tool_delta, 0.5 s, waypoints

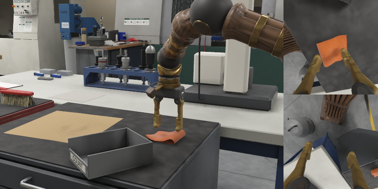R 529 219 991, 0 100 0, -95 0 -32, 100. L 83 321 1010, 0 100 0, -88 -1 47, 57. Camera 1250, 0 22 98, 100 0 0

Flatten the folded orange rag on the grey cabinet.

R500499500500500500500 L494472517490500500481
